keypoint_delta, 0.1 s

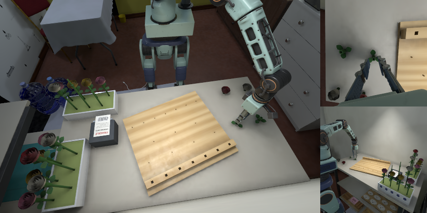R 376 685 347, 0 100 0, -81 0 -58, 30. Base. Camera 1524, -4 85 53, 100 5 0

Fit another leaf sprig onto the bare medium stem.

R500516500 B500500500
